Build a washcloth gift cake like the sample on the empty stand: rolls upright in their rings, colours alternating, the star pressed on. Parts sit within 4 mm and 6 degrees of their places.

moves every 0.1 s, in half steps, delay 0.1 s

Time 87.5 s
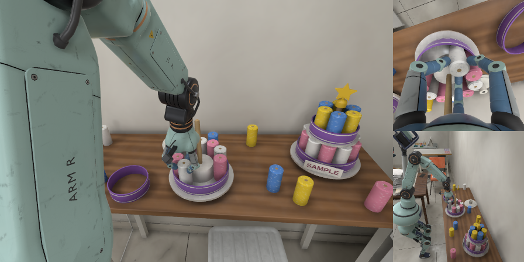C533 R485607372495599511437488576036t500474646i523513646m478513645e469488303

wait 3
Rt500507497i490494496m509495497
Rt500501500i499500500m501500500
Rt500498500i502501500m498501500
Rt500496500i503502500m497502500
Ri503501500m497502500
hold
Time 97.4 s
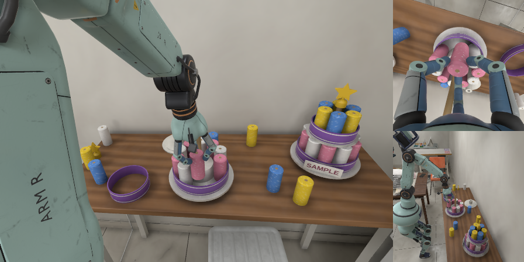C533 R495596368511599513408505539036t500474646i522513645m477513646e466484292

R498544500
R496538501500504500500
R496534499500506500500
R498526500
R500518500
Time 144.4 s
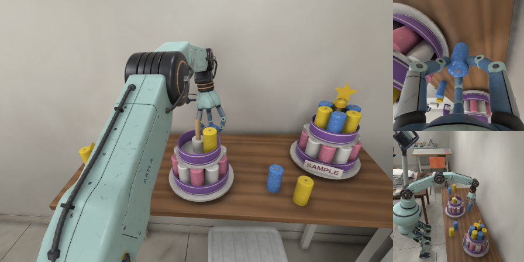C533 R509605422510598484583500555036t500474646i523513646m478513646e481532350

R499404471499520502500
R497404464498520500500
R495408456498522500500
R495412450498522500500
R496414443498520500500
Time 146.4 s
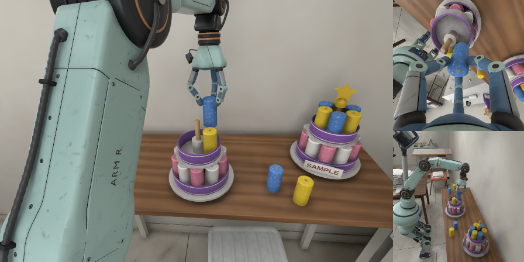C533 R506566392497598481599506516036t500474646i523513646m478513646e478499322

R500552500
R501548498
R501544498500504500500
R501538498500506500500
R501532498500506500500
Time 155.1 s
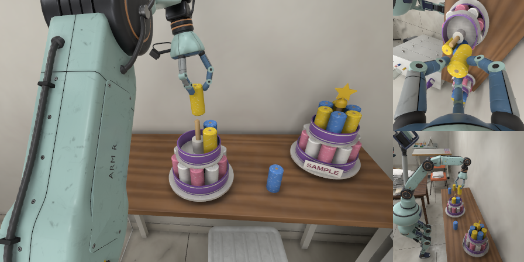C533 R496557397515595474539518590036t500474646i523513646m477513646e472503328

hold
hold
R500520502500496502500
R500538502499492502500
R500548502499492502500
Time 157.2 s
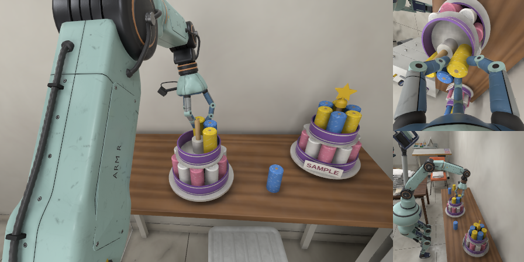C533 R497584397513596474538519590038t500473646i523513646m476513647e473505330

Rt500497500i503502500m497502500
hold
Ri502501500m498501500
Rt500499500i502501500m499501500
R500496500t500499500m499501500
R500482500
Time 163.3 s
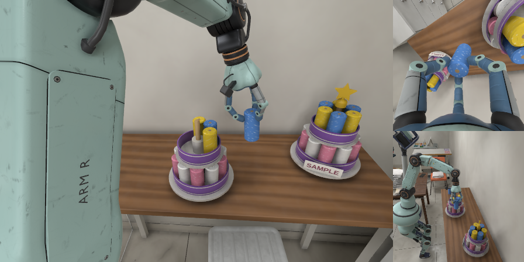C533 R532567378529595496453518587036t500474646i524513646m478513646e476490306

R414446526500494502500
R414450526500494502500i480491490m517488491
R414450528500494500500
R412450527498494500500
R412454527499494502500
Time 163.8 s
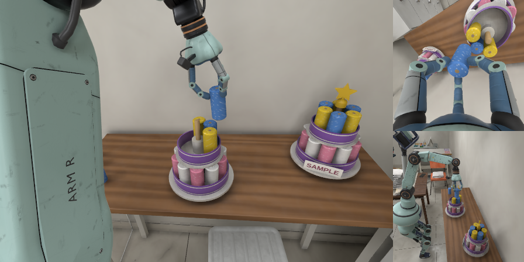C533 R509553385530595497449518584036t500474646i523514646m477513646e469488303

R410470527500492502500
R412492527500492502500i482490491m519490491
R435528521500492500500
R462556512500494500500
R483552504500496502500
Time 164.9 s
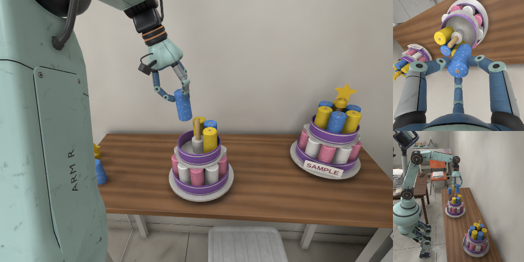C533 R486558392529596500442518580036t500474646i523513646m477513646e464488306

R503538495499488504500
R503548495
R501550498500498500500
R500552500
R500552500
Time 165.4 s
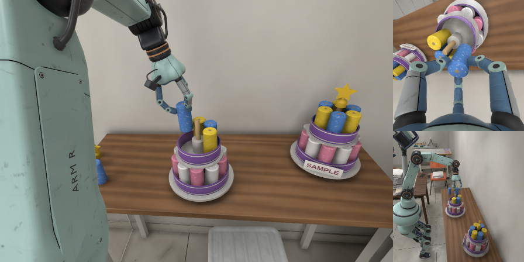C533 R487569391528596501438517576036t500474646i523513646m477513646e465489306

R500548500500502500500
R500542502500504500500
R500538502500506500500
R501532504500508500500
R502526501
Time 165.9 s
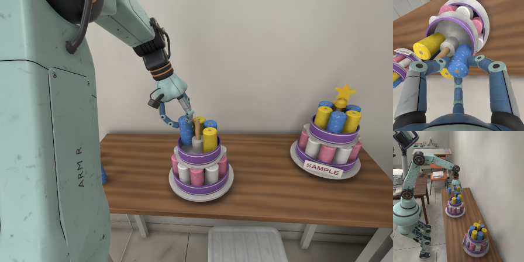C533 R487581392528596500440518578036t500474646i523513646m477513646e465490310

R502520500
R500510500
hold
R500500500
hold
Rt500510496i486492494m514492494
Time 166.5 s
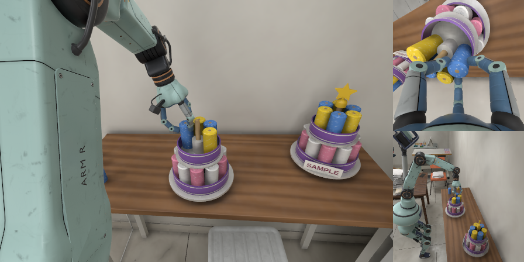C533 R487584392528596499441518579036t500474646i523513646m477513646e465491312

Rt500503499i495497499m505497499
Rt500499500i501501500m499501500
Rt500497500i503502500m498502500
Rt500497500m498502500
hold
Rm498501500
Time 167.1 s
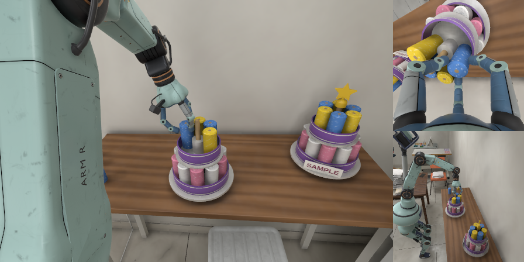C533 R487584392528596499441518579043t500470646i526515646m474515646e465491312

Rt500498500i501501500
R500496500i502501500
R500482500
R500464500
R500454500m499501500
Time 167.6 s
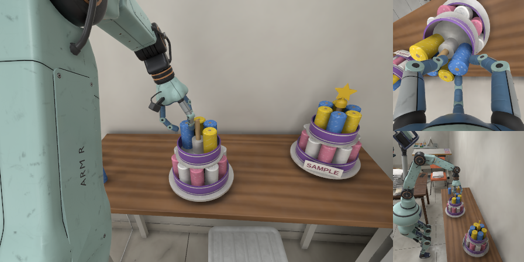C533 R487581392528596499441518579047t500468646i527516646m473516646e465491311

R498450500
R494450501502502501500
R482454502503502503500t500498500i501500500
R450476507506504507500m499500500
R419500512511508510500m499501500
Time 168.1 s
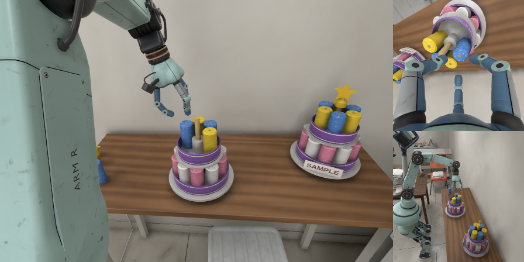C533 R484569392526597501442515580049t500467646i528516646m472516646e464489307

R403518516511508512500
R399528515511508512500t500499500i501501500m499501500
R401534515509508512500
R401536515509506512500i502501500m499500500
R401536515509506510500
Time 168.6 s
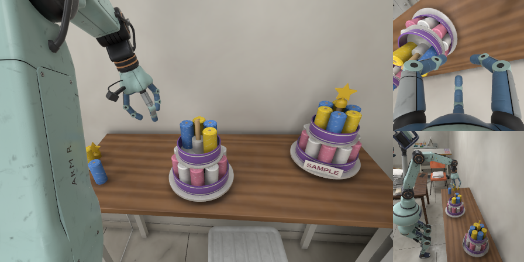C533 R457575396517598508447502585052t500466646i529517646m470517647e460489308

R401536515509506510500t500499500m499500500
R401538515509506512500
R403538514511506512500t500498500i501501500m499501500
R403538514509508512500
R401538515509508512500m499501500
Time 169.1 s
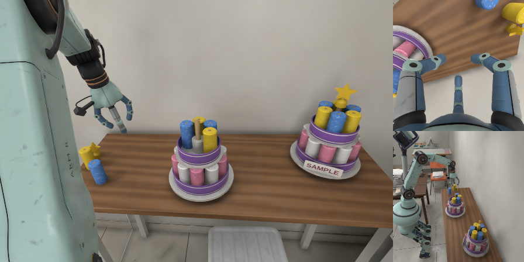C533 R430585400509598516453490588055t500464646i531518646m469518647e453493313

R401538515509506512500
R403538514509506512500t500499500i501500500m499501500
R403538514509506512500
R403538516509506512500i501501500m499501500
R407540515509506512500
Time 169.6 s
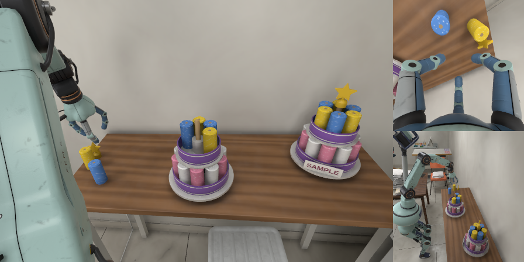C533 R403595404501597523461479589058t500463646i532518646m468519647e443498320

R417542513507506513500m499500500
R446542507507504511500
R474538504506502507500
R492524502
R500508502500500502500
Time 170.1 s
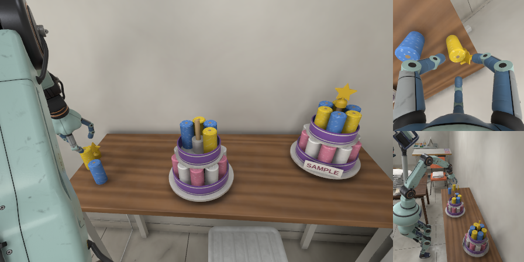C533 R388605407494596529466471590059t500463646i532519646m467519647e435505325

R502502500500500502500
R500500500
hold
R500502500
R497514505
R496526509i499499500m501499500
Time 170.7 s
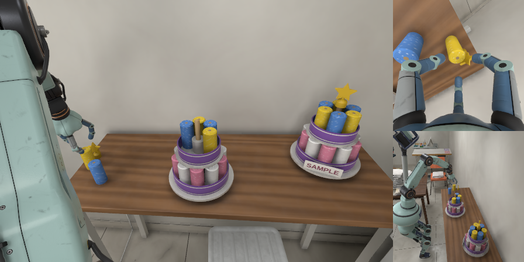C533 R388606407493595529467470590059t500463646i532519646m467519647e435505326

R498536507t500504499i495497499m506497498
R499538502t500499500i500500501m501500500
R500534500t500505500i494496499m506497499
R500528500t500499501i501500501m498501501
R500516500
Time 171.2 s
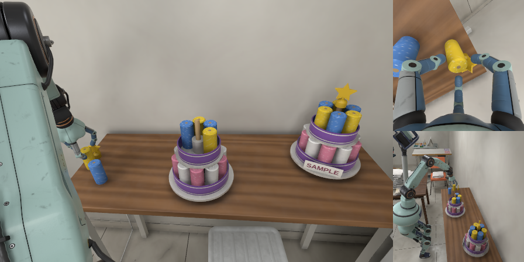C533 R387615408493595529467471590054t500464646i530518646m471517646e433509329

hold
Ri502501500
R500500500t500506500i494497500m505497500
Rt500512500i489494500m510494500
Rt500512500i489494500m510494500
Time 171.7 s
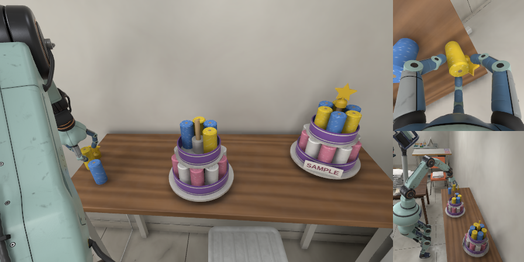C533 R387617408493595529467470590050t500467647i528516647m471517647e432510330

Rt500505500i498499500m504497500
Rt500505497i492495496m508495496
Rt500511494i484490491m516491492
R500498500t500513494i482489491m517490491
R502482500500502500500i483491492m516491493
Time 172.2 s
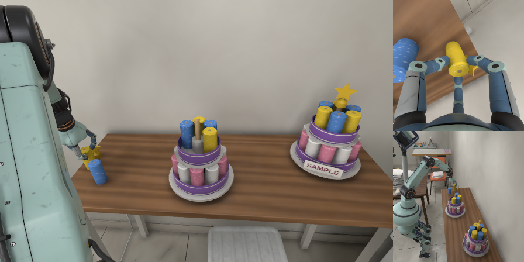C533 R387617408493595529467470590037t500473646i523513646m477513646e432510330

R510462498500504500500t500514495i483491492m516491493
R533446492498510500500t500516494i481490491m518490492
R558438483498516500500
R575434479498520500500
R583438477498520499500t500515494i481489491
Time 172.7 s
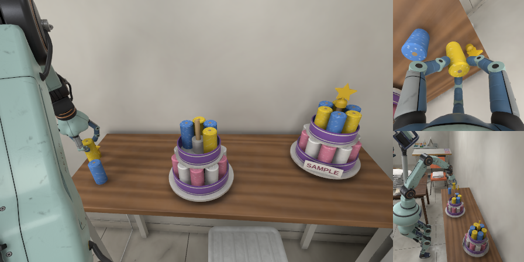C533 R394606407495596529473471592037t500473646i522513646m477513646e438503325

R587444476498520499500
R589446475498520499500
R590446473498520499500
R589448475498520500500
R591450475500520498500
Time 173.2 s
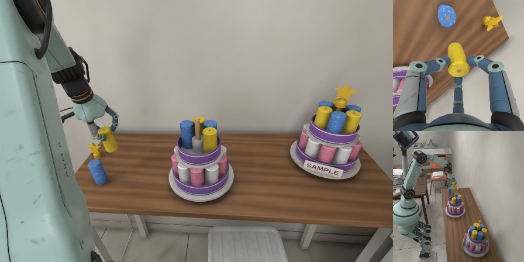C533 R420589399501596528493472596036t500474646i522513646m477513646e450492312

R591450475500520498500
R591450475498518499500
R591448475498518499500i482488491
R593448474500520498500
R591448475500520498500
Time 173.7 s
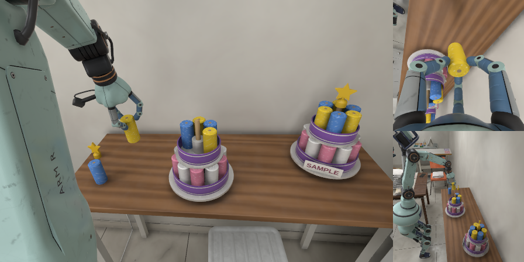C533 R445575392505596527510473596036t500474646i522513646m477513646e460485297

R591450475500520498500
R591450475500520498500
R591450475501520498500
R591450475501520498500
R589452475500520498500
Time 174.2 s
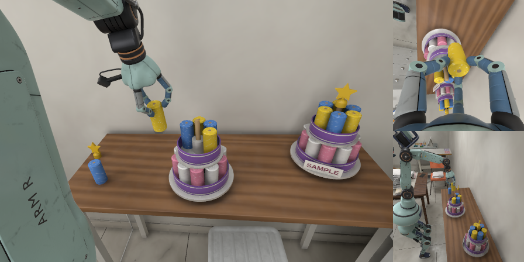C533 R470561385511596527527472592036t500473646i522513646m478513646e463482285

R581458479500518498500
R558488485501516498500
R533514492501512498500i482487491m518491492
R514516497500508498500
hold
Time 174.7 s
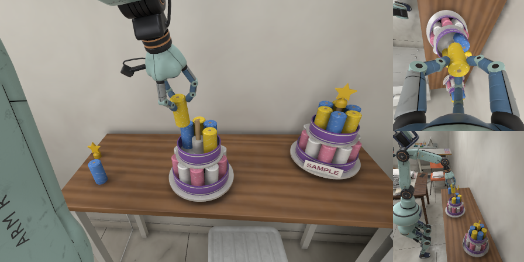C533 R485557380515596525540471587036t500473646i523513646m478513646e463481280

hold
hold
R504512501491492506500
R507526502484486510500
R507540502487490507500
R502550501
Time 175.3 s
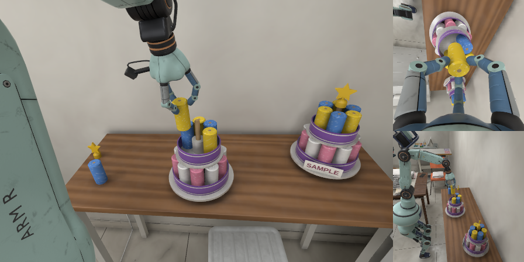C533 R486560380510597520537478590036t500473646i523512646m478513646e464482284

R500556498
R500554498
R500552500500502500500
R499548502500504500500
R499542502500508500500
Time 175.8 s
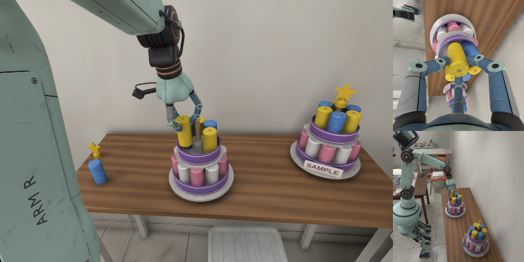C533 R487575380509598518536480591036t500473646i523512646m478513646e465483289

R499536502500510500500i481488490m516490492
R499528502
R498520500
R500510500
hold
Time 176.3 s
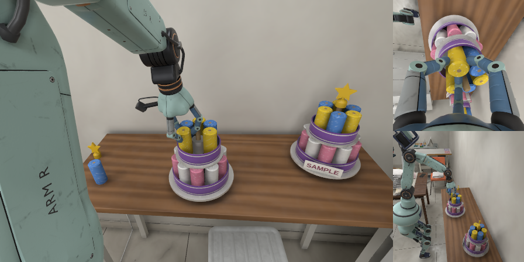C533 R486584381510598517541480589036t500473646i523512646m478513646e465484294

hold
R500502500t500512495i486490493m513493494
Rt500504498i495497498m504497498
Rt500499500i501500500m499500500
Rt500497500i502501500m497501500
Rt500496500i503501500m497502500
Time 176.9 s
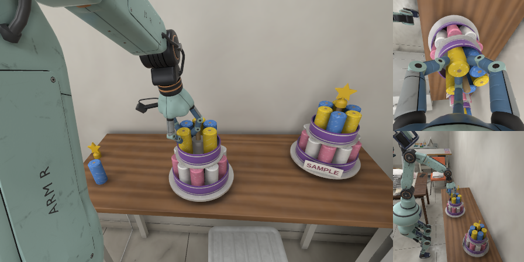C533 R486584381510598517541480589038t500472646i524513646m477513646e465484294

Ri502501500m498501500
Rt500499500i502501500m498501500
Rt500499500i502501500
R500496500i501501500m498501500
R500480500t500499501i501501500m498501501
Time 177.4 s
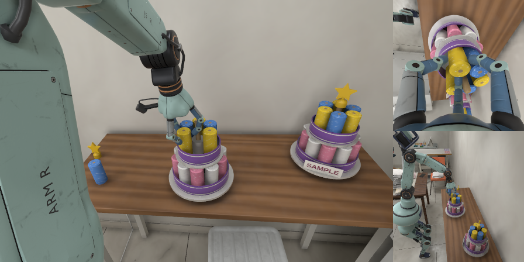C533 R486584381510598517541480589046t500469646i527515646m474515646e465484294

R500462500
R500450500
R498446500
R488450501500494500500
R472460503500488500500t500499500i501501500m499501500
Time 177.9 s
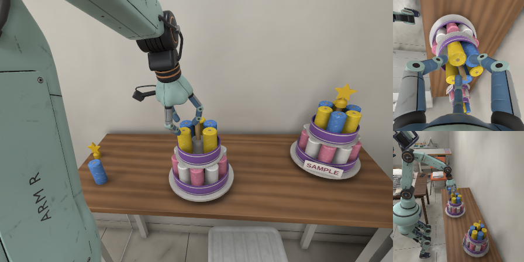C533 R486574381510598517541480589049t500468647i528516646m472516647e465483290

R440486507502480500500
R412514510502472501500t500498500i502501500
R397532510502468501500
R395540510502470501500t500498500i501501500m499501500
R397544510502472501500i501501500
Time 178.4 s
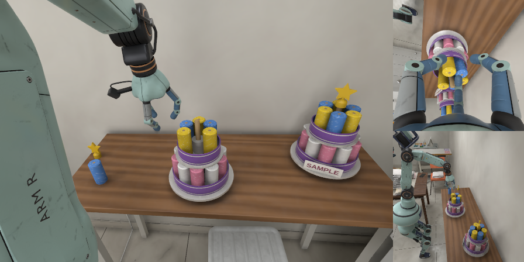C533 R468572383507598520522479595052t500466647i530517646m471517647e463483288

R397548510502472501500i501501500m498501500
R397548510502472501500
R399548509504472501500t500499500i501501500
R399548509504472501500
R399548509504472501500t500498500i501501500m499500500
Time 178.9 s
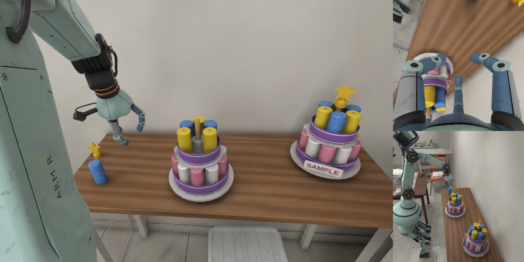C533 R440585386501597524497476597055t500465647i531518647m469518647e460485296

R397548510504474501500
R399550509504474501500i502501500m499501500
R402552511504472501500
R412550510506474500500i501500500
R441548505506480500500
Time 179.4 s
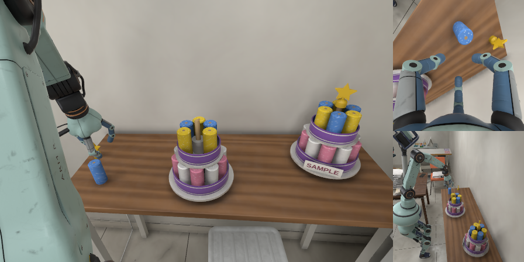C533 R413598388496596527472473592059t500463647i532519647m468519647e451490308

R471544501504486501500
R492526500500492502500
hold
hold
R500500500
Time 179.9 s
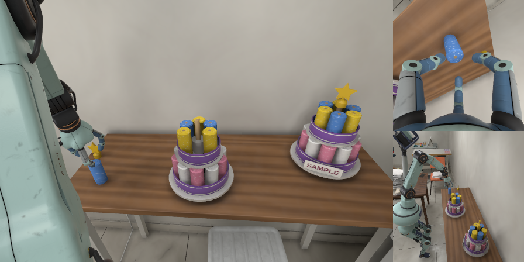C533 R404606389493596529462471588059t500463647i533519647m468519647e446493313

R500502500
R500514500
R500528498i499500500m500499500
R500536498
R500536498t500501500m501499500
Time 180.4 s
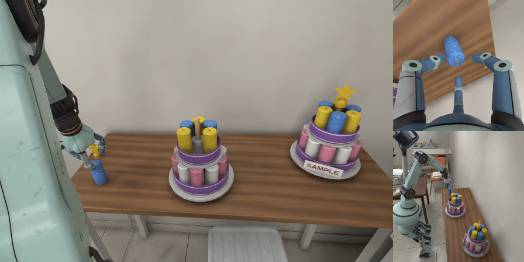C533 R404610389493596528462471588059t500463647i533519647m468519647e445494314

R500532500i499499500
R500528500
R500516500
hold
hold
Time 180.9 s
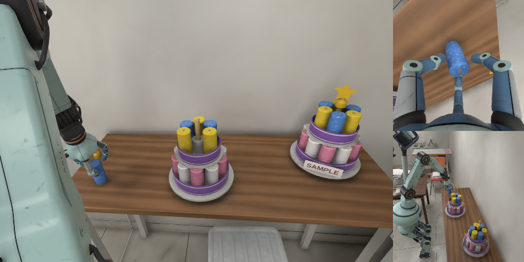C533 R404617389492596529462471588057t500464647i532518647m468518647e443497318

Rt500507500i495497500m506497500
Rt500513500i490494500m511494500
Rt500513500i490494500m511494500
Rt500506500i490494500m505497500
Rt500504498i496498498m505497497
Rt500510495i489493494m513492493
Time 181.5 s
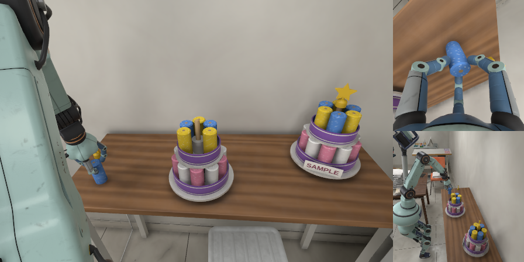C533 R404617389492596529462471588039t500473648i524514648m475514648e443497318

Rt500513494i485491492m517490491
Rm516491493
R500496500i486492494m515491494
R500480500i485492494
R504460499502498500500
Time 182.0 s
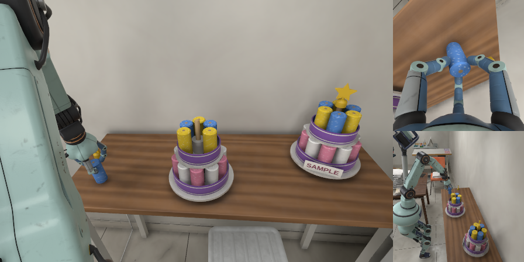C533 R404616389492596528462471588037t500474646i524513646m477513646e443497318

R522440497500496498500
R542424494500494498500
R558422492500494500500t500513495i484491493m516490493
R571426488500494500500t500515494i482490492m518489492
R580432488500494498500t500517493i480489490m520488490
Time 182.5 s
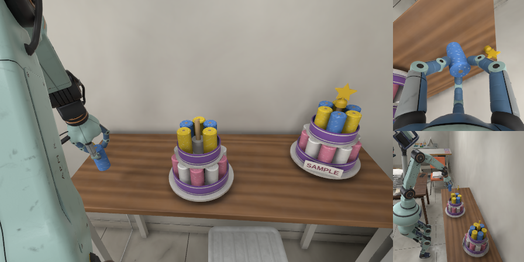C533 R414598387492595529458470586037t500474646i524514646m477513646e451490307

R585438487498494499500i480488490m521488490
R587442486498494499500
R587444486500494498500
R589446486500494498500
R592446487500494498500
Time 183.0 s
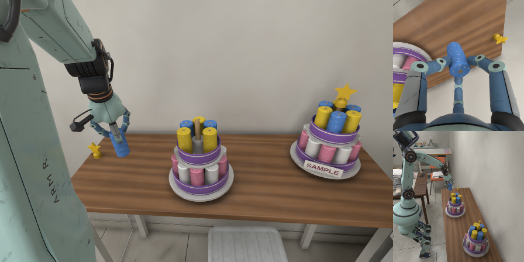C533 R438582383490596528453471583037t500475646i523513646m477513646e461484292

R592446487500494498500
R592448487498494499500
R592448487498494499500
R594446487500494498500
R593446485500496498500
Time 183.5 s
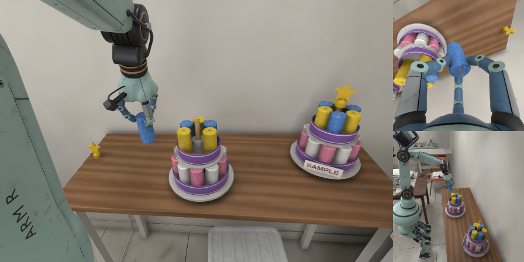C533 R460569380489596527448471580037t500475646i523513646m477513646e463481281

R591448485500496498500
R594448487499494496500
R594452488499494496500
R588474488500494498500
R578498489498494499500
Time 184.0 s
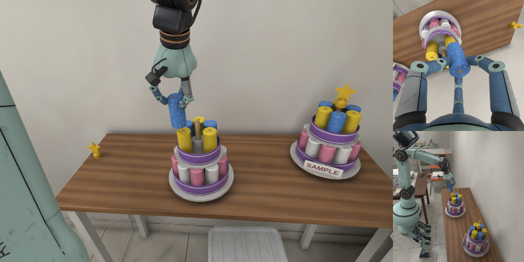C533 R487553375488596527443472577037t500475646i523513646m477513646e462481279

R548520494498494499500
R518528499
R502520500
hold
hold
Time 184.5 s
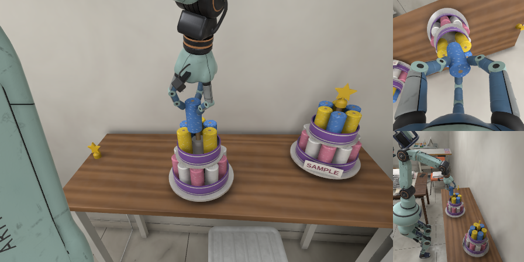C533 R495558374487596525440473575037t500475646i523513646m477513646e463482283

hold
R502520501498500499500
R502538501
R503548503498500499500
R500550502
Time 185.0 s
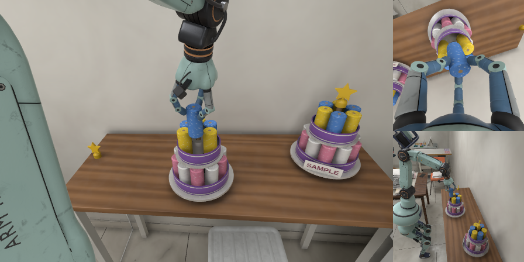C533 R496563374488596524440474576037t500475646i523513646m477513646e464482284

R500554500
R500552498
R500548498
R500542500
R500538500
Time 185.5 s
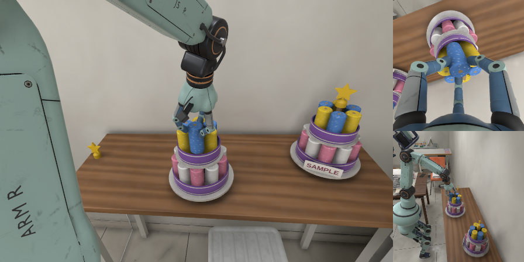C533 R496576374488597523440475576037t500475646i523513646m477513646e466483288

R500532500
R500528498
R500520500m520488491
R500510500
hold
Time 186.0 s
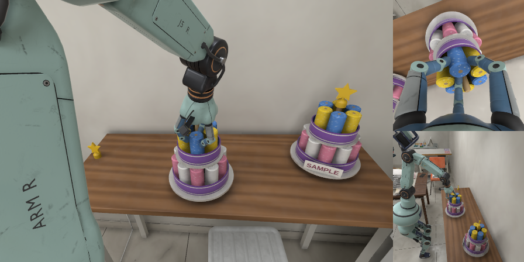C533 R496584374489597523440474576037t500475646i523513646m477513646e467484291

hold
Rt500509497i490494496m510493496
Rt500500499i499500500m501500500
Rt500498500i502501500m498501500
Rt500496500i503502500m497502500
Rt500496500i503502500m497502500
